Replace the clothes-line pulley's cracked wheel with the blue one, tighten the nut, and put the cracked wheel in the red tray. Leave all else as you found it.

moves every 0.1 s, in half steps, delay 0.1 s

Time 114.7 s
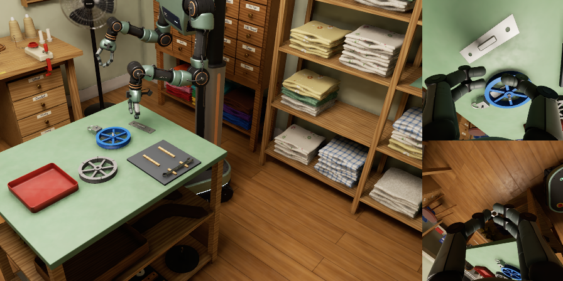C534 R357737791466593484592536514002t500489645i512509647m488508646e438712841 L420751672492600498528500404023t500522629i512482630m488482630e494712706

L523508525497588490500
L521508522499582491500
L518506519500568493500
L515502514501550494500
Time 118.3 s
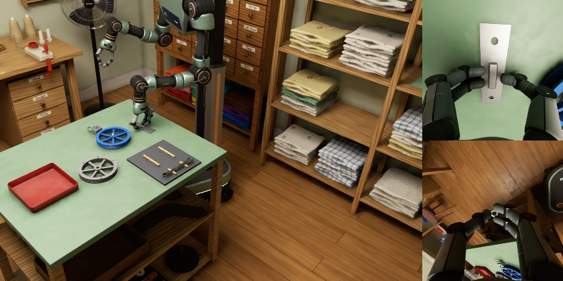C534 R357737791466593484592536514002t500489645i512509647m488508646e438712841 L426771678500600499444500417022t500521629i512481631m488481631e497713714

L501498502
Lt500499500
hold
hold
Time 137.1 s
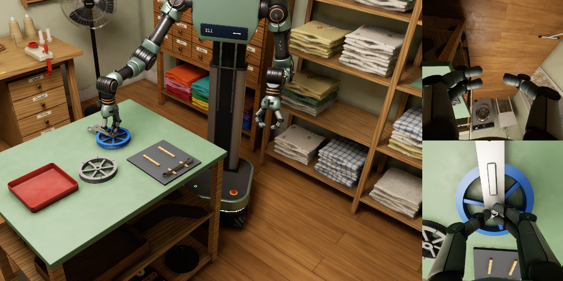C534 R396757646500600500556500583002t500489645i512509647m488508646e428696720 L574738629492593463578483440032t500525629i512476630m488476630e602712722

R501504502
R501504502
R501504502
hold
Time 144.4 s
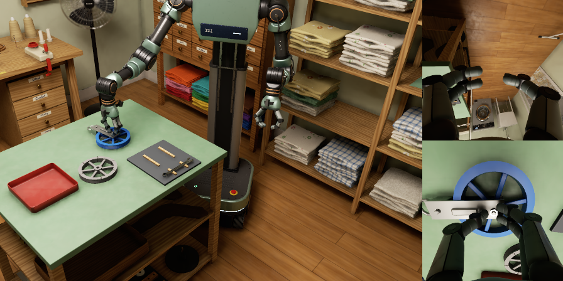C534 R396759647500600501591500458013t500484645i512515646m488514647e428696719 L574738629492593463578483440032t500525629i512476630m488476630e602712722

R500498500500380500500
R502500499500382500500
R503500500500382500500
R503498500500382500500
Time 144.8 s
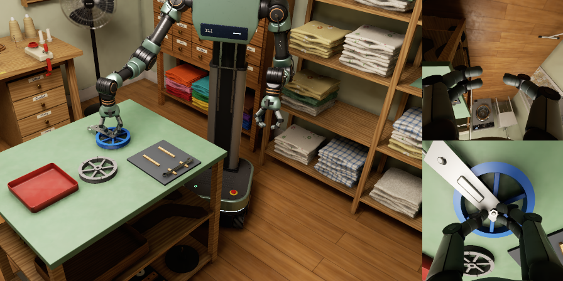C534 R396759647500600500592500539013t500484645i512515646m488514647e428696719 L574738629492593463578483440032t500525629i512476630m488476630e602712722

R503498500500414500500
R501498502500460500500
hold
hold
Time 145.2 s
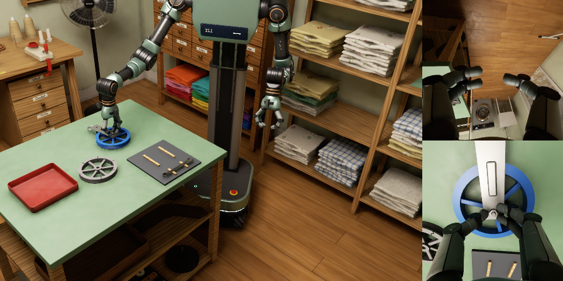C534 R396759646500600500554500584013t500484645i512515646m488514647e428697719 L574738629492593463578483440032t500525629i512476630m488476630e602712722

Rt500502500i500499500m500498500
R500498500500504500500t500505500i500496500m500494500
hold
R502498499498506501500t500505500i500495500m500494500
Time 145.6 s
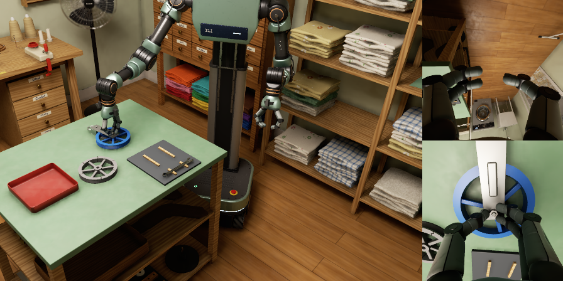C534 R396759646500600500555500584008t500487646i512513646m488512647e428696719 L574738629492593463578483440032t500525629i512476631m488476630e602712722

R501498502498514501500t500499500i500495500m500499499
R501498502500526500500t500502499i500499500m500497499
R500500503500562500500t500506497i500497498m500495497
R500498503500596500500t500506498i500499499m500495498
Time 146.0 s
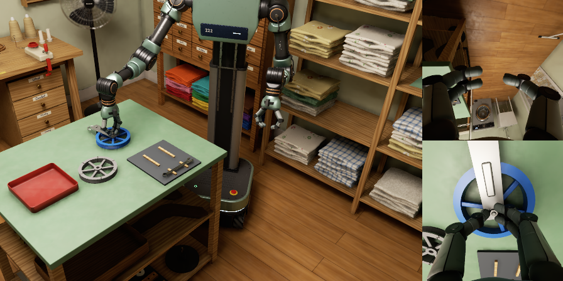C534 R396759646500600500567500575006t500487646i512510647m488511647e428696719 L574738630492593463578483440032t500525629i512476631m488476630e602712722

R498498504500614500500
R501498504500616500500i500499499
R502498506500620500500
R502498506500620500500i500498499m500496499
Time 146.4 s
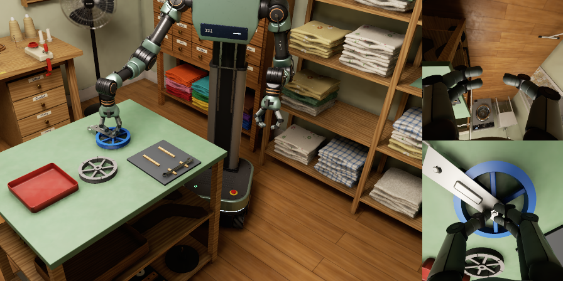C534 R396759647500600500600500504003t500489645i512510646m488509646e428696719 L574738629492593463578483440032t500525629i512476631m488476630e602712722

R504498505500620500500t500505498i500498499
R504498505500618500500
R504498505500620500500
R505498504500618500500
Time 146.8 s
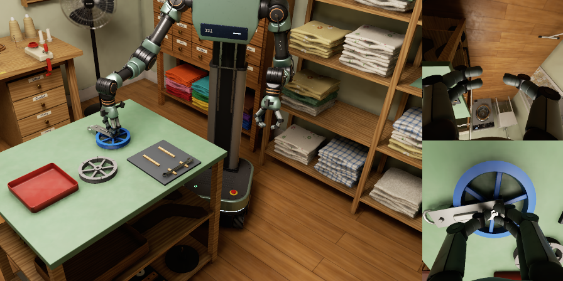C534 R396759647500600501569500428002t500490645i512509646m488509647e428697720 L574738629492593463578483440032t500525629i512476631m488476630e602712722

R505498504500620500500
R504498502500618500500
R506498501500618500500
R506498501500618500500
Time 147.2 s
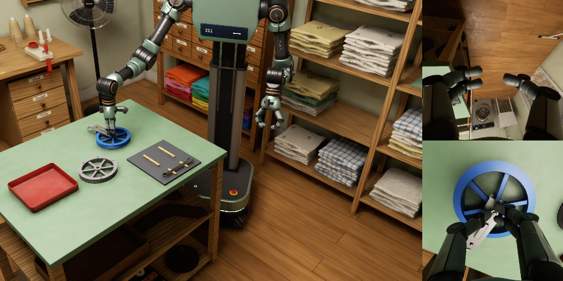C534 R396759648500600501492501400002t500490645i512510646m488509647e428697720 L574738629492593463578483440032t500525629i512476631m488476630e602712722

R506498501500620500500t500503499i500499500m500497499
R504498499500620500500i500498500
R504498499500620500500t500504498i500497499m500496498
R503498498500618500500
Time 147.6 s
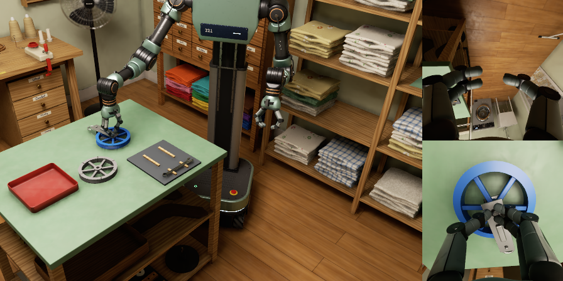C534 R397759647500600500420501440002t500490645i512510646m488509647e428697720 L574738629492593463578483440032t500525629i512476631m488476630e602712722

R502498499500620500500
R502498499500620500500m500495499
R502498499500620500500
R499498498500618500500
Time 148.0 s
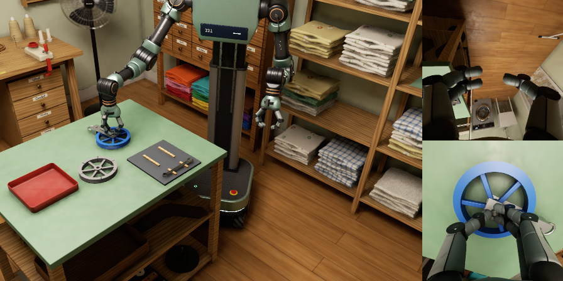C534 R397759647501600500402501521002t500490645i512509646m488509646e428697720 L574738629492593463578483440032t500525629i512476630m488476630e602712722

R499498498500618500500t500503499i500499499m500497499
R500498500500618500500i500499500
R500498500500620500500
R498498501500618500500
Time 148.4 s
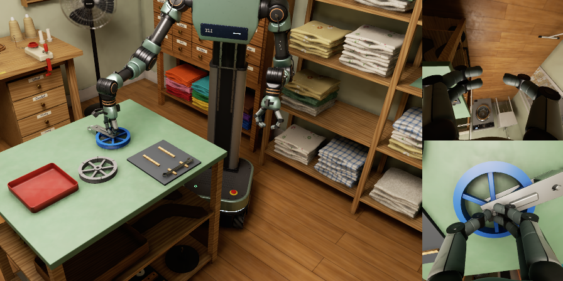C534 R397759646501600500450501587002t500490645i512510646m488509647e428697719 L574738629492593463578483440032t500525629i512476631m488476630e602712722

R498498501501616502500
R498498501501584502500
R501498502500540500500
R501498502
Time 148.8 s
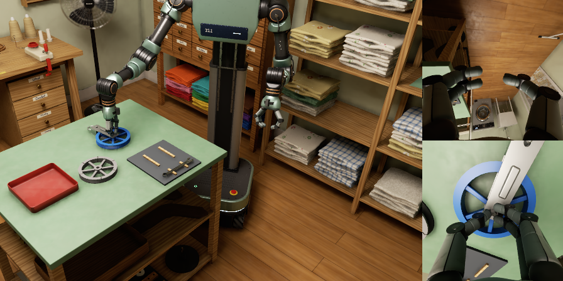C534 R396759646500600500517500599002t500490645i512510646m488509647e428696719 L574738629492593463578483440032t500525629i512476631m488476630e602712722

hold
Rt500503499i500498499m500498499
R501498502498498501500t500501500i500499500m500499500
R502496503498496501500t500499500i500501500m500501500
R502496503500488500500t500498500i500502500m500502500
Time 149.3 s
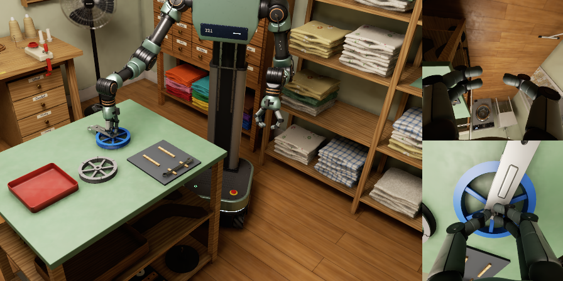C534 R396759646500600500518500598002t500489645i512510646m488509647e428696719 L574738629492593463578483440032t500525629i512476631m488476630e602712722

R502496503500478500500t500497500i500503500m500503500
R502494503500448500500t500497500i500504500m500504500
R502494503500412500500
R502496503500390500500m500503500
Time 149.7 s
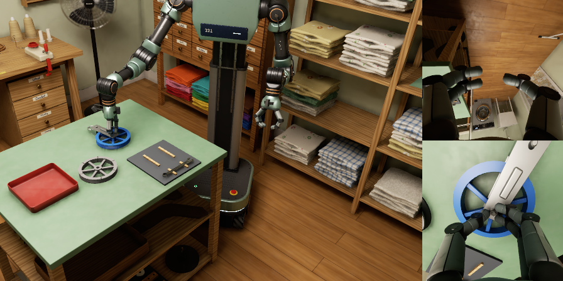C534 R397759646500600500499500600009t500486646i512512646m488511647e428697720 L574738629492593463578483440032t500525629i512476631m488476630e602712722

R502498503500384500500
R502498503500380500500
R502498503500382500500
R502498503500382500500
